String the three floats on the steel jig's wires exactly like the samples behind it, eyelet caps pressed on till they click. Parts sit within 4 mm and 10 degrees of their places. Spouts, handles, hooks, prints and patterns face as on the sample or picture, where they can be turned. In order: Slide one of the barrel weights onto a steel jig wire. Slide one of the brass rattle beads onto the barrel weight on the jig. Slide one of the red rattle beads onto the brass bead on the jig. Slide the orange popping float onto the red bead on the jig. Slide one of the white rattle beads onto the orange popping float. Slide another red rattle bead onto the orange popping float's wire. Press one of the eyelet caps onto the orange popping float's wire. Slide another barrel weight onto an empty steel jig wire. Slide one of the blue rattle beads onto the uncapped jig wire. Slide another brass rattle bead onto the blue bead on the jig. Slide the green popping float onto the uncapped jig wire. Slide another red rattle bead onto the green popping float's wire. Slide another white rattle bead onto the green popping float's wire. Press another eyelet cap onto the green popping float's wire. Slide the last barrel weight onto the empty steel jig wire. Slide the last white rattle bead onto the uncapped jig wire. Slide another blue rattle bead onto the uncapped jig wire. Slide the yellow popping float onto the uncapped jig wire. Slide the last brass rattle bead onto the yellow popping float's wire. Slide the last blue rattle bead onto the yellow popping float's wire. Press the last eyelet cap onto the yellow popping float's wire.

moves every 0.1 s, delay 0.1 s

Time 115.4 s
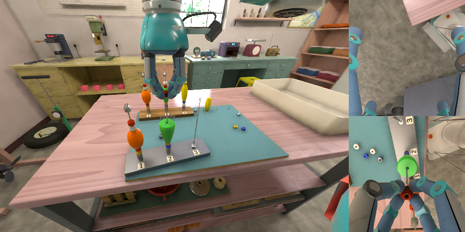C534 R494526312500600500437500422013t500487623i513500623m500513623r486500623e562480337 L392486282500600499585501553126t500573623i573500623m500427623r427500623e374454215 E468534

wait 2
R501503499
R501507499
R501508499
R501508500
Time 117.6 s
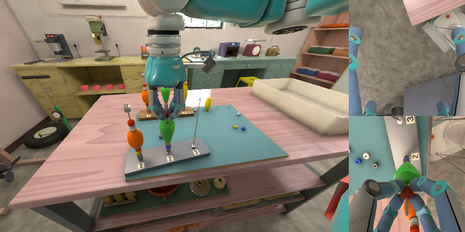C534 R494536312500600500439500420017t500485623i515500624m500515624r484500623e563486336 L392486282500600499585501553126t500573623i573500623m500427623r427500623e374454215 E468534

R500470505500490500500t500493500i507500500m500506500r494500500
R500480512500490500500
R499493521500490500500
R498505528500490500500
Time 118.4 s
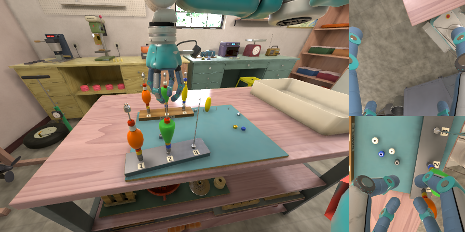C534 R493541332500600499466499406029t500478623i522500624m500521624r478500624e565486336 L392486282500600499585501553126t500573623i573500623m500427623r427500623e374454215 E468534

R499548518501489500500
R499549513501490500500e495520494
R500547508501490500500e494518494
R500543504500490501500
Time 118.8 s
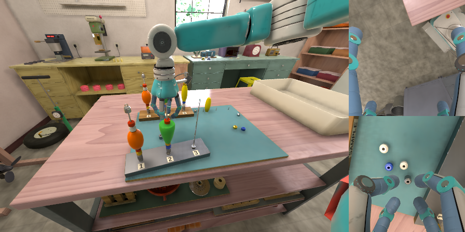C534 R492560338500600500479500402029t500478623i522500624m500521624r478500624e563493334 L392486282500600499585500553126t500573623i573500623m500427623r427500623e374454215 E468534

R500533501500492501500
R501521501501495500500
R500510499501497500500
hold
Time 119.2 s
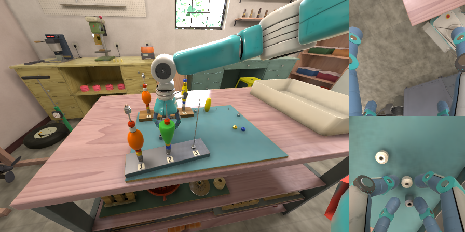C534 R492574339500600500490500401029t500478623i522500624m500521624r478500624e561501332 L392487282500600499585501553126t500573623i573500623m500427623r427500623e374454215 E468534

hold
R501498499
R501499500t500505500i495500500m500495500r505500500
R501506500i494500500m500494500r506500500
R500512499t500505500i494500500m500494500
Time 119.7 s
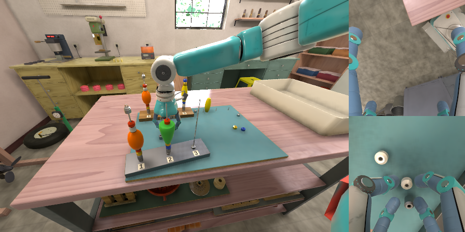C534 R492575339500600500490500400026t500480623i521500624m500520624r480500624e561501332 L392487282500600499585501553126t500573623i573500623m500427623r427500623e374454215 E468534

R500513499t500505499i493500499m500493499r506500499
R500509499t500505499i493500499m500493499r506500499
R501504499t500505500r506500500
Rt500502500r505500500
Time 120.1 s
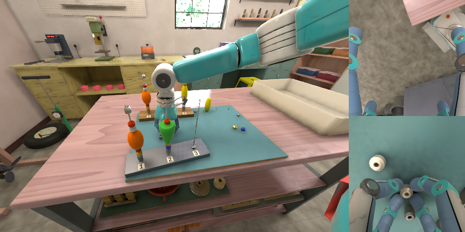C534 R492580339500600500490500400014t500486623i514500623m500513623r486500623e560504331 L392487282500600499585501553126t500573623i573500623m500427623r427500623e374454215 E468534

Rt500500499i498500499m500498499r501500499
R501499500t500500499
R500496500
R500491499i499500499m500499499
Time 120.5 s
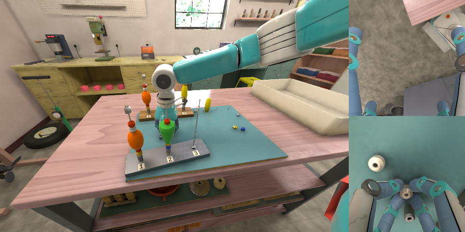C534 R492580339500600500490500400013t500486623i513500623m500512623r486500623e560504331 L392487282500600499585501553126t500573623i573500623m500427623r427500623e374454215 E468534

R500484498500503500500
R501477497500506500500
R501467495500509500500
R501458492500511500500
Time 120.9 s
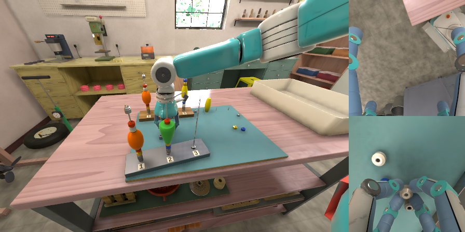C534 R492574339500600500486500401014t500486623i514500623m500513623r486500623e561501332 L392487282500600499585501553126t500573623i573500623m500427623r427500623e374454215 E468534

R501452489500512500500
R502450486500513500500
R502450483500513500500
R502451480500513500500
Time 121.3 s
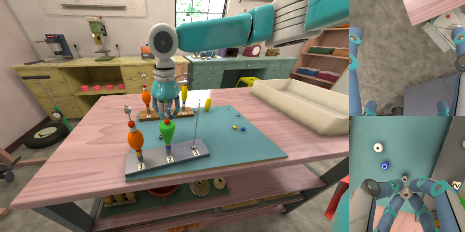C534 R492555334500600500468500405014t500486623i514500623m500513623r486500623e564493335 L392487282500600499585501553126t500573623i573500623m500427623r427500623e374454215 E468534

R502452477499513500500
R503455473499513500500
R503462470500512499500e495482503
R503471469500512499500
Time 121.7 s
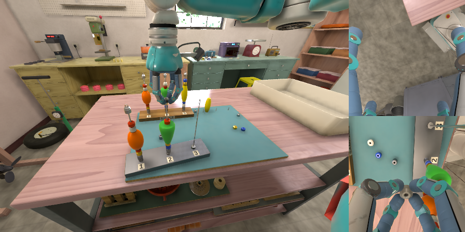C534 R493534325499600500450500413014t500486623i514500623m500513623r486500623e565485336 L392487282500600499585501553126t500573623i573500623m500427623r427500623e374454215 E468534

R502483473500510500500
R502494479500507500500
R502499489499504500500
R501499496
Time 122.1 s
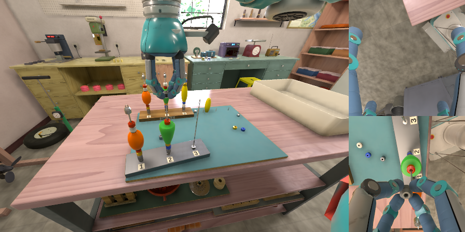C534 R494527313500600500438500422014t500486623i514500623m500513623r486500623e562482337 L392487282500600499585501553126t500573623i573500623m500427623r427500623e374454215 E468534

hold
R500499499
hold
hold
R500503499
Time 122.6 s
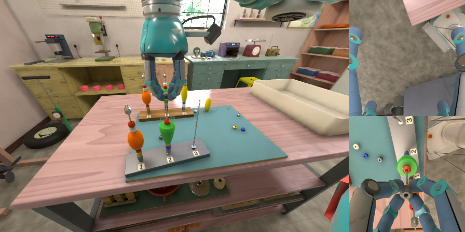C534 R494527312500600500437500422014t500486623i514500623m500513623r486500623e562482337 L392487282500600499585501553126t500573623i573500623m500427623r427500623e374454215 E468534

R500507498
R500508498
R501508499
R501514499
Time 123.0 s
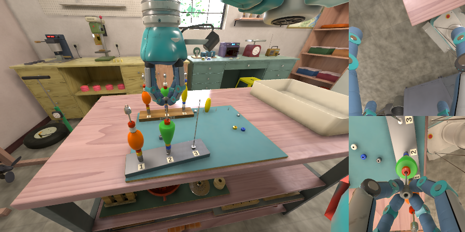C534 R494531312500600499437500422014t500486623i514500623m500513623r486500623e562484336 L392487282500600499585500553126t500573623i573500623m500427623r427500623e374454215 E468534

R501520499
R501521499
R500518499
R500510499
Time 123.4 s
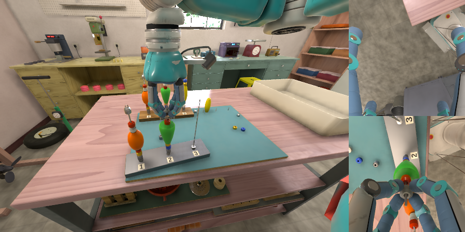C534 R494540312500600499437500422014t500486623i514500623m500513623r486500623e563489336 L392487282500600499585501553126t500573623i573500623m500427623r427500623e374454215 E468534

R501503499
R501499499501500500500
hold
hold
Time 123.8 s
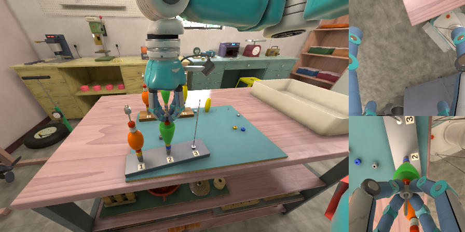C534 R494541312500600500437500422014t500486623i514500623m500513623r486500623e563489335 L392487282500600499585501553126t500573623i573500623m500427623r427500623e374454215 E468534

R500499499m500499500
R500498500i499500500m500499500r501500500
R500490500500501500500t500499500i501500500m500501500r499500500
R501479500500503500500t500497500i502500500m500502500r498500500
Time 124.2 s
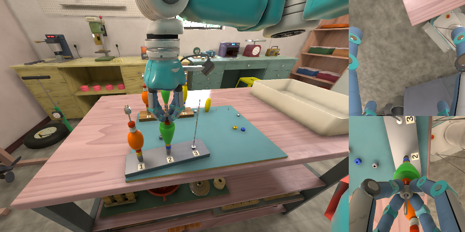C534 R494540312500600500437500422014t500485623i514500623m500513623r486500623e562489336 L392487282500600499585501553126t500573623i573500623m500427623r427500623e374454215 E468534

R502469500500504500500t500496500i504500500m500504500r496500500
R505464502500505500500t500495500i505500500m500505500r495500500
R512469507500506500500i506500500m500506500r495500500
R520479513500506500500i504500500
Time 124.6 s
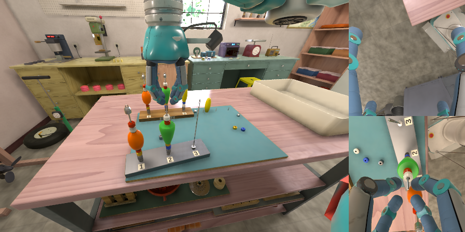C534 R495528313500600500432500427022t500481623i517500623m500517623r482500623e563483337 L392487282500600499585500553126t500573623i573500623m500427623r427500623e374454215 E468534

R530491521500506500500
R538501526500506500500
R542510528500505500500m500501500
R543516529500505500500
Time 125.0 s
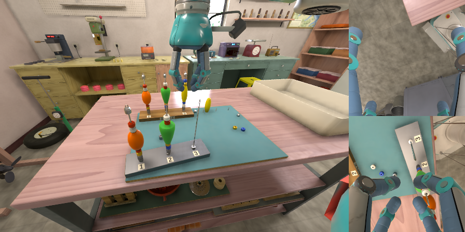C534 R511527325500600500425500434027t500480623i520500623m500520623r480500623e583479335 L392487282500600499585500553126t500573623i573500623m500427623r427500623e374454215 E468534

R542520529500506500500
R541522528500506500500
R540523528500506500500
R540524528500506500500
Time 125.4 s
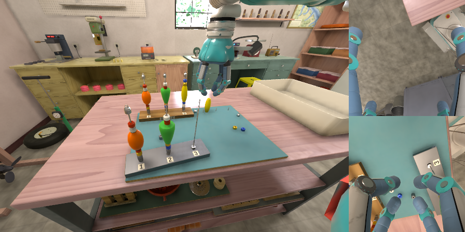C534 R527535336500600500420500440027t500480623i520500623m500521623r480500623e597478329 L392487282500600499585500553126t500573623i573500623m500427623r427500623e374454215 E468534

R540526527500506500500
R539527527501505500500
R538527526501505499500
R538527526500506499500
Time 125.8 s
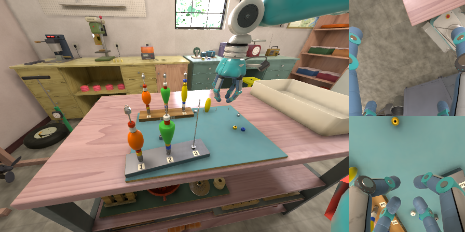C534 R546548350500600500415500447027t500480623i520500623m500521623r480500623e611478321 L392487282500600499585500553126t500573623i573500623m500427623r427500623e373454215 E468534

R538528526500506500500
R538529526500506500500e506503495
R538529526501506500500
R537528526501506500500
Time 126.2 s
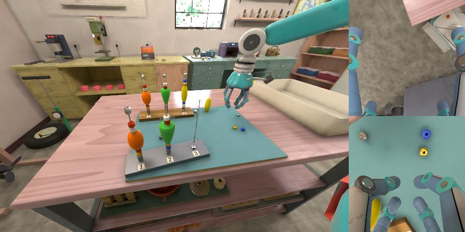C534 R563561362500600500411500455027t500480623i520500623m500521623r480500623e614480319 L392487282500600499585500553126t500573623i573500623m500427623r427500623e373454215 E468534

R535528524500506500500
R532525522500505500500
R525519516501504500500
R517512511501503500500
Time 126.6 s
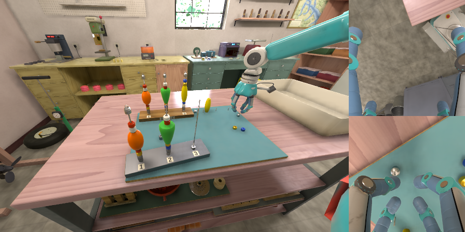C534 R576573371500600500407499462027t500480623i520500623m500521623r480500623e613486318 L392487282500600499585501553126t500573623i573500623m500427623r427500623e373454215 E468534

R509505505
R503501501
hold
hold
hold
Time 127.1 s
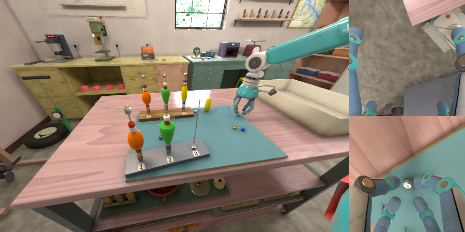C534 R579575373500600500407500463027t500480623i520500623m500521623r480500623e613487318 L392487282500600499585501553126t500573623i573500623m500427623r427500623e374454215 E468534

hold
R499505499t500504500i495500500m500495500r505500500
R499512499
R500513499t500504500i495500500m500494500r505500500
R501509499t500504500i494500500m500494500r505500500
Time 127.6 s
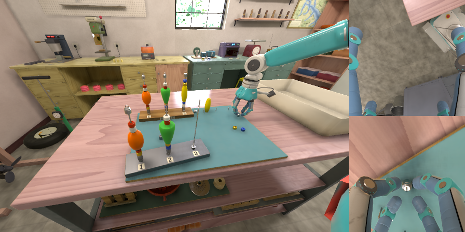C534 R578578373500600500407500463021t500483623i517500623m500517624r483500623e612490319 L392487282500600499585501553126t500573623i573500623m500427623r427500623e374454215 E468534

R500504499t500504500i495500500m500494500r505500500
R500500499t500504500i494500500m500494500r505500500
Rt500504501i494500500m500494500r506500500
Rt500501500i498500499m500498499r502500499
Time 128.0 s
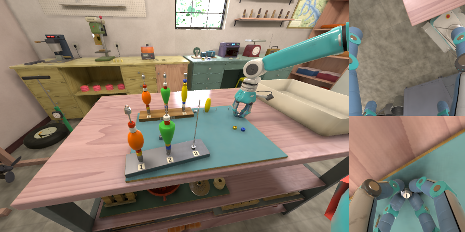C534 R578580372500600500407500463012t500487623i513500624m500512624r487500624e611491319 L392487282500600499585501553126t500573623i573500623m500427623r427500623e374454215 E468534

R501495499i498500498m500497498r502500498
R500491499r502500498
R497486497500499500500t500501499
R492481494500498500500m500498499
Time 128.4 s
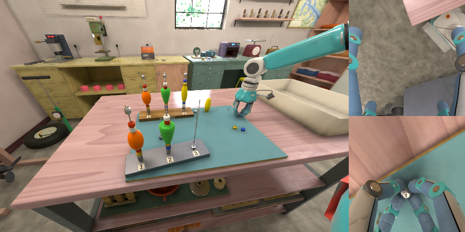C534 R578578372500600500407500463011t500487624i512500623m500511624r488500623e612488318 L392487282500600499585501553126t500573623i573500623m500427623r427500623e374454215 E468534

R484475488500496500500
R476470483500494500500
R471466479500493500500
R468466477500494500500
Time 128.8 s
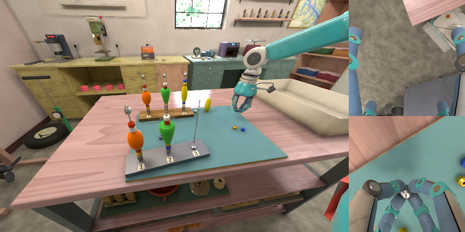C534 R570567367500600500410500457011t500487623i512500623m500511624r488500623e614482318 L392487282500600499585501553126t500573623i573500623m500427623r427500623e373454215 E468534

R467467476500494500500
R466469475499494500500
R466469475499494500500
R465470474500494500500e490494508
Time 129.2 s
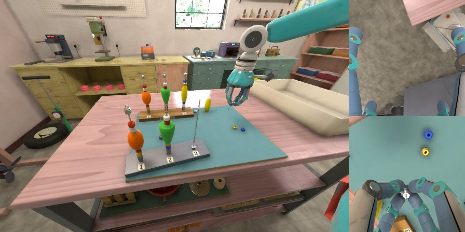C534 R555553356500600500414500449011t500487623i512500623m500511624r488500623e613477320 L392487282500600499585501553126t500573623i573500623m500427623r427500623e374454215 E468534

R464472473500494500500e487496510
R463473473499493501500e483499512
R463475473499493501500e481501513
R462475473500494500500
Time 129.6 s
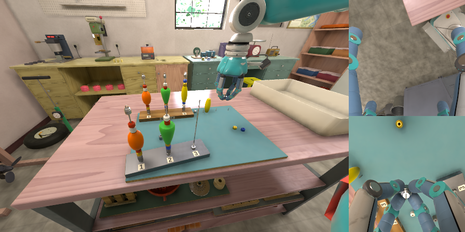C534 R541543346500600500419500442011t500487623i512500623m500511624r488500623e609476323 L392487282500600499585501553126t500573623i573500623m500427623r427500623e373455215 E468534

R462476472500494500500
R462477472500494500500r502499499
R461480472500494500500r502499499
R460482471500494500500r502499499
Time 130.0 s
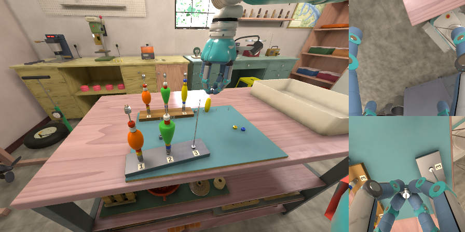C534 R525533334500600500425500434011t500487623i512500623m500511624r488500623e597477330 L392487282500600499585501553126t500573623i573500623m500427623r427500623e374454215 E468534

R460485470499494500500r502499499
R460487470499493501500r502499499
R462492472500493501500r502499499
R465496474500494500500r502499499
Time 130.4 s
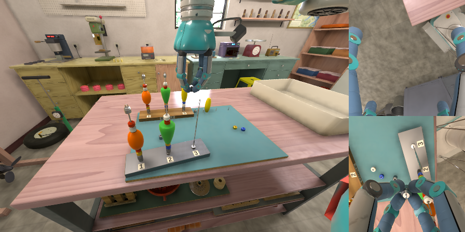C534 R505526320500600500432500426011t500487623i512500623m500511624r488500623e573480336 L392487282500600499585501553126t500573623i573500623m500427623r427500623e374454215 E468534

R473500480500496500500r502499499
R482501486500497501500r502499499
R492501493500498501500r502499499
Rr502499499
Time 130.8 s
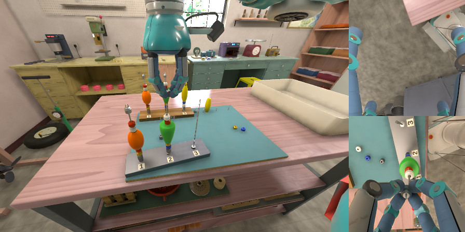C534 R494526313500600500437500422011t500487623i512500623m500511624r488500623e562482337 L392487282500600499585501553126t500573623i573500623m500427623r427500623e374454215 E468534

Rr502499499
Rr502499499
R501499499r502499499
R501503498r502499499
R501508498r502499499
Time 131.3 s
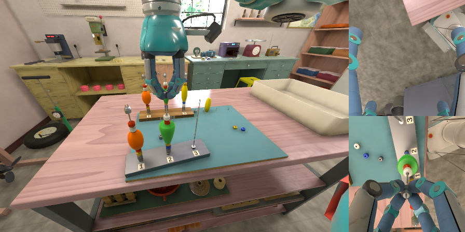C534 R494527313499600500437500422011t500487623i512500623m500511624r488500623e562482337 L392487282500600499585500553126t500573623i573500623m500427623r427500623e374454215 E468534

R500509498r502499499
R500508499500499499500r502499499
R501505499500495499500r502499499
R501503499500492500500r502499499
